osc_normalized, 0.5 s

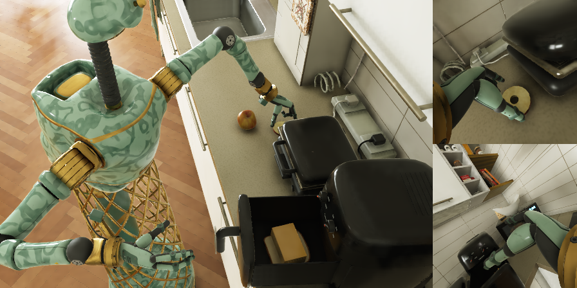R 401 -201 337, 40 91 -8, 91 -39 18, 81, tips 13 -10 103, 18 89 104, 3 90 105. L 333 501 32, 23 -23 -94, -72 -70 0, 54, tips 13 6 105, 13 -84 105, 5 -36 62. Camera 701 -504 1121, -36 55 -76, 84 54 -1

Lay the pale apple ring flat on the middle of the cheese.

[0.000, 0.000, 0.000, 0.000, 0.000, 0.000, -1.00, 0.000, 0.000, 0.000, 0.000, 0.000, 0.000, 0.000, 0.000, 0.000, -0.021, -0.035, -0.059, 0.000, 0.000, 0.000, -0.32, 0.000, 0.000, 0.000, 0.000, 0.000, 0.000, 0.000, 0.000, 0.000]
